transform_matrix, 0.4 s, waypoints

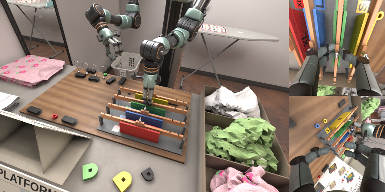R 522 -41 1046, 18 68 -71, 18 69 70, 34, tips 0 -26 129, 12 24 130, -12 25 130. L 588 195 935, 4 7 -100, -96 -27 -6, 4, tips 0 11 145, 12 -10 146, -12 -10 146. Base. Camera 1055 423 1397, -67 -37 -64, -53 85 6
right matrix: -0.966 0.185 0.181 0.522 0.259 0.686 0.680 -0.041 0.002 0.704 -0.710 1.046; gripper: 0.034; thumb: 0.000 -0.026 0.129; index: 0.012 0.024 0.130; middle: -0.012 0.025 0.130
left matrix: 0.275 -0.961 0.038 0.588 -0.960 -0.272 0.067 0.195 -0.054 -0.055 -0.997 0.935; gripper: 0.004; thumb: 0.000 0.011 0.145; index: 0.012 -0.010 0.146; middle: -0.012 -0.010 0.146
base: 0.000 0.000 0.000

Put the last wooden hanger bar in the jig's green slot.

right matrix: -0.966 0.185 0.181 0.522 0.258 0.685 0.681 -0.042 0.002 0.704 -0.710 1.046; thumb: 0.000 -0.027 0.129; index: 0.012 0.025 0.130
left matrix: 0.276 -0.960 0.051 0.587 -0.961 -0.274 0.041 0.193 -0.025 -0.061 -0.998 0.929; gripper: 0.000; thumb: 0.000 -0.010 0.133; index: 0.012 0.008 0.138; middle: -0.012 0.009 0.137
